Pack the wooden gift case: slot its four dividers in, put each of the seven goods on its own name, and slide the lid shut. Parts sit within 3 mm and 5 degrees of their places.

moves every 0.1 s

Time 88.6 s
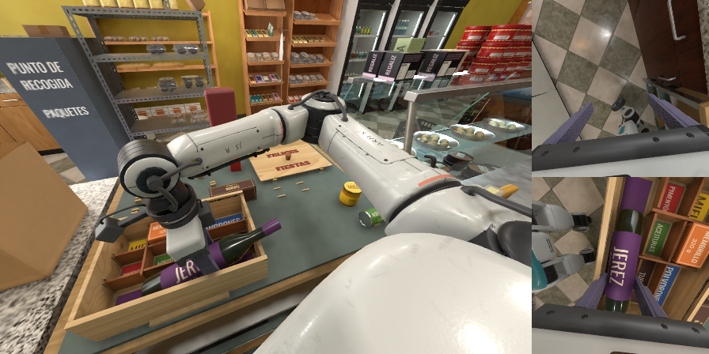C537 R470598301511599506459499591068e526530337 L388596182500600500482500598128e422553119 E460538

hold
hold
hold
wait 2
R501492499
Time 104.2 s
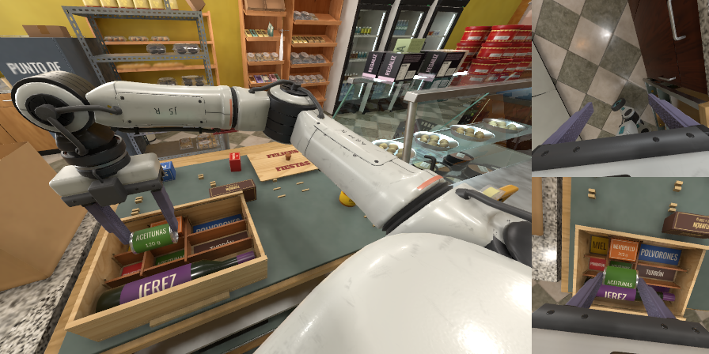C537 R439583307500600501594500534080e510525329 L388597182500600500482500598128e422552119 E460538

R500533500
R501531500
R500526500
R500520500
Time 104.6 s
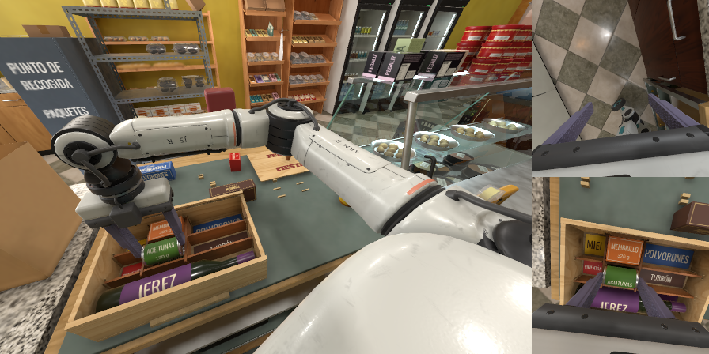C537 R439596307500600500594500535080e510532330 L388597182500600500482500598128e422552119 E460538

R500514500
R500512500
R500510500500500500510
R500506500500500500504
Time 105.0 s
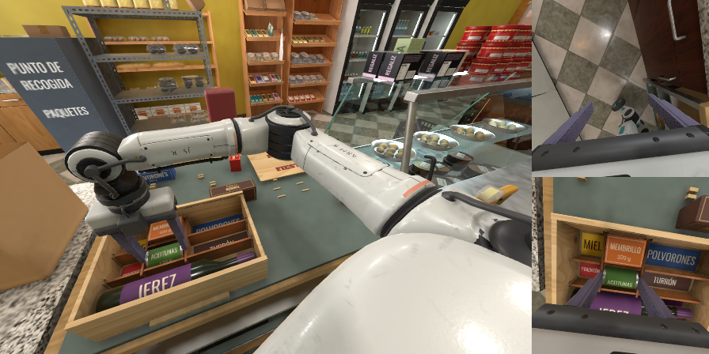C537 R439601307500600500594500535080e510535331 L388597182500600500482500598128e422552119 E460538

hold
hold
hold
hold
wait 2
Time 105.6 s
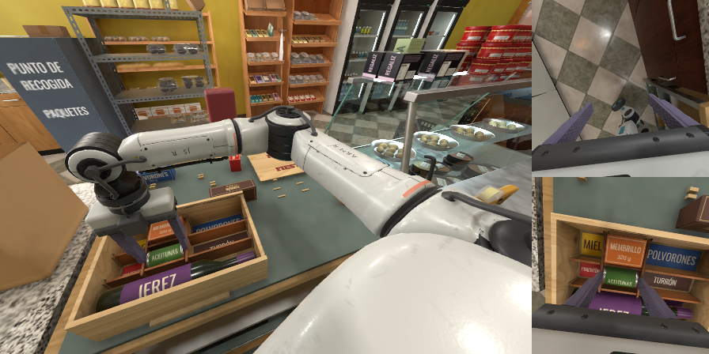C537 R439601307500600500594500535084e510535331 L388597182500600500482500598128e422552119 E460538

R500492500
R500482500
R501468500
R504460502500500500488
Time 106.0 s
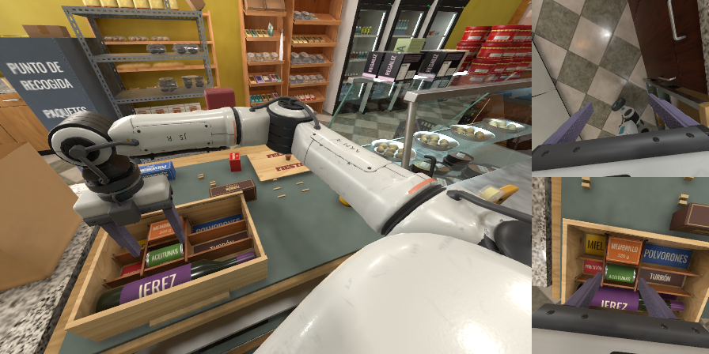C537 R440591307500600500594500535084e511531331 L388597182500600500482500598128e422552119 E460538

R519465508501498501500
R535477514503497501500
R545489518504496501500
R549497520504496501500
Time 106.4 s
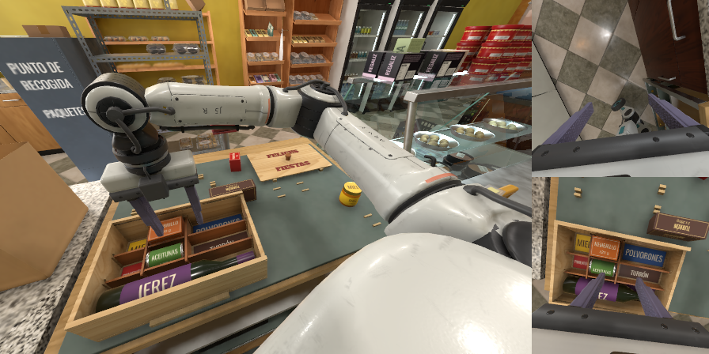C537 R455582313497600505592500539072e523526336 L388597182500600500482500598128e422552119 E460538

R551501520504495501500
R551502520504495501500
R551502520503495501500
R551502520503496501500e558504501
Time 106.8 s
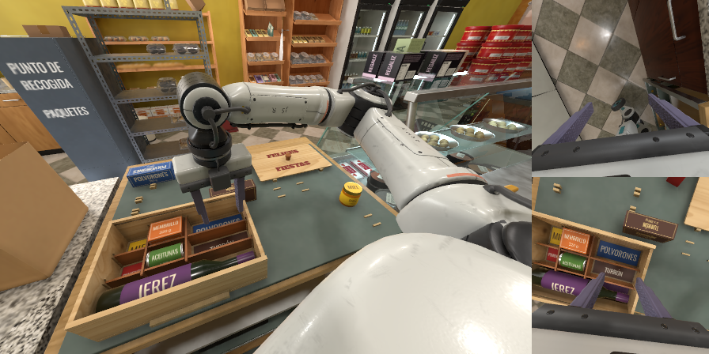C537 R477583322494599510589501546072e548528341 L388597182500600500482500598128e422552119 E460538

R550502521504496501500e559503496
R550502521504495501500
R550502520504495501500
R551502520504496501500
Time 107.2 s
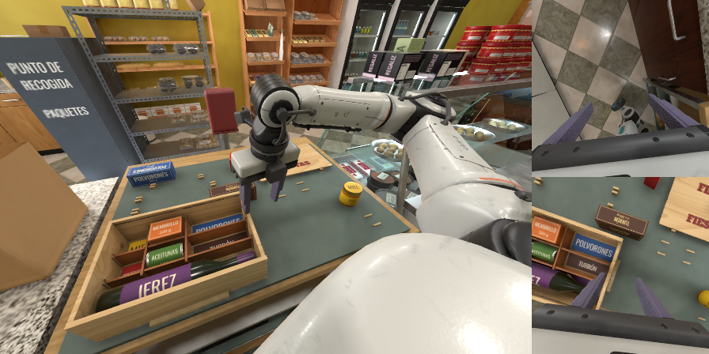C537 R499583331490598516585501552072e575531337 L388597182500600500482500598128e422552119 E460538

R550501520504496501500
R550501520503496502500
R550501520503495502500
R550501520504495502500
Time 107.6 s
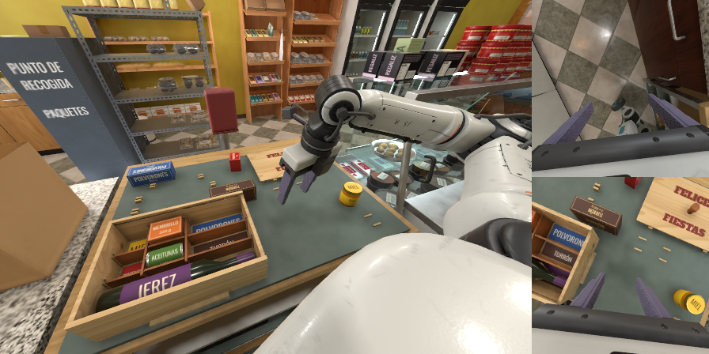C537 R521584340485597520582501558072e602535322 L388597182500600500482500598128e422552119 E460538

R550501520504496502500
R550501520504496502500e537510449
R550500520504496502500e530513451 Le500502500
R550500520503495502500e523513454
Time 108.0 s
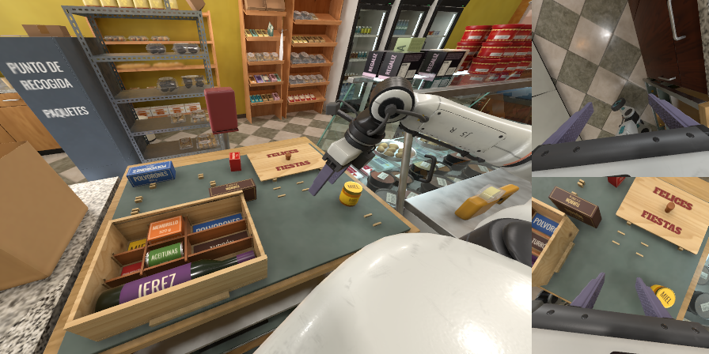C537 R543584349479595525578501563072e619540299 L388596182500600500482500598128e422553119 E460538

R550501520503495502500e517510458
R550502520504496502500e512509463
R549501519504496502500e508509469
R547501518504495502500e505509475
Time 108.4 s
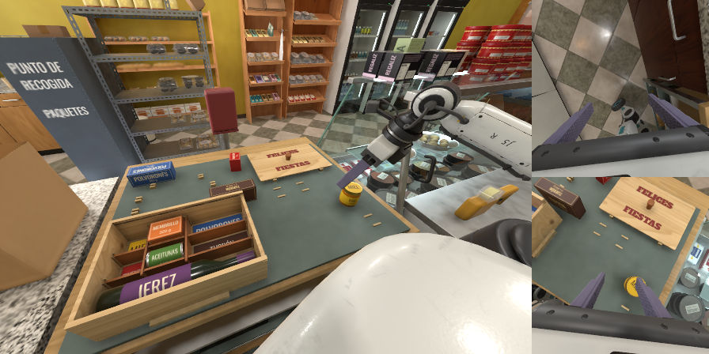C537 R565585357473592527573501568072e625545283 L388597182500600500482500598128e422553119 E460538

R538501515503496502500
R527501511502498501500
R514500506
hold
